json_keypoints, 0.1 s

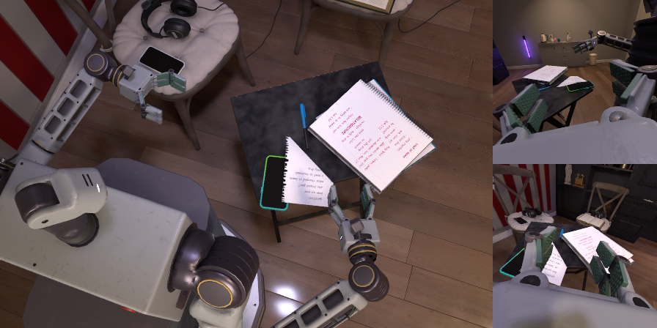R 344 -441 850, 87 40 -30, 38 -91 -13, 71. L 444 70 863, -14 -99 -7, -96 12 26, 112. Camera -43 -397 2085, 29 17 -94, 33 -94 -7
{"right": {"points": [240.6, -489.9, 885.2, 327.0, -399.5, 855.8, 361.9, -483.2, 843.6]}, "left": {"points": [461.3, 189.0, 871.6, 381.1, 78.2, 880.0, 507.8, 62.7, 846.3]}}

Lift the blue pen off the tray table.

{"right": {"points": [281.7, -463.0, 871.4, 366.1, -376.1, 833.1, 398.8, -452.4, 823.2]}, "left": {"points": [461.2, 189.2, 871.6, 381.1, 78.5, 880.0, 507.8, 62.9, 846.4]}}
